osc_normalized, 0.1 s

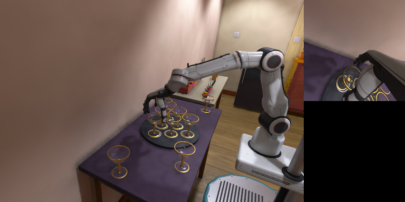R 662 235 152, -1 0 -100, 95 -31 -1, 119, tips 21 -3 176, 34 138 178, 9 137 178, -14 59 85, -31 57 77. Base. Camera 246 1079 674, 42 -81 -42, -87 -48 5

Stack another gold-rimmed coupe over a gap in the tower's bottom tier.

[0.000, 0.134, 0.033, 0.000, 0.000, 0.063, -0.81, 0.000, 0.000, 0.000, 0.000, 0.000, 0.000, 0.000, 0.000, 0.000, 0.000, -0.001, 0.007, 0.001, -0.003, 0.017, 0.000, 0.000, 0.000]
